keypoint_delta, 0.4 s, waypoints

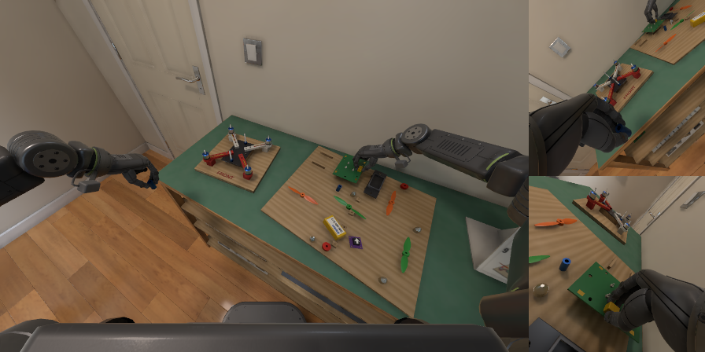R 369 500 461, 1 100 0, -78 0 62, 9, tips 13 26 104, 21 47 106, 6 47 106, -8 34 52, -18 33 47. L -320 388 301, 0 100 0, -57 0 -82, 4, tips 13 -30 104, 20 -50 105, 5 -43 105, -8 -36 47, -18 -35 43. Base. Head 0 50. Camera 560, 0 77 64, 100 0 0

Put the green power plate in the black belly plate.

R500421500492500505506500494t501510497i499494498m500495498r500500497l500500497 L500500500503500504497500496t502491497i499507497m500501499r500501501l500501501 B500500500
